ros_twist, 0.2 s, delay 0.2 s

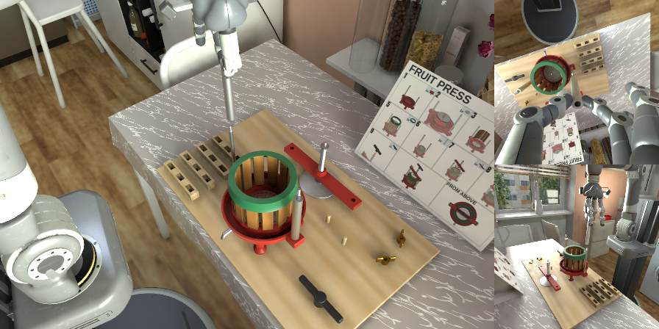R 485 152 441, 2 8 -100, 14 99 8, 12, tips 0 -18 175, 30 94 176, 0 18 177, -30 99 175. Camera 265 -472 899, 24 60 -76, 90 -42 -5

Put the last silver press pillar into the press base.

twist: {linear: {x: 0.000, y: 0.000, z: -0.003}, angular: {x: 0.00, y: 0.00, z: 0.00}}
gripper: {position: 0.000}
thumb: {thumb_x: 0.000, thumb_y: 0.000, thumb_z: 0.000}
index: {index_x: 0.000, index_y: 0.000, index_z: 0.000}
middle: {middle_x: 0.000, middle_y: 0.000, middle_z: 0.000}
ring: {ring_x: 0.000, ring_y: 0.000, ring_z: 0.000}
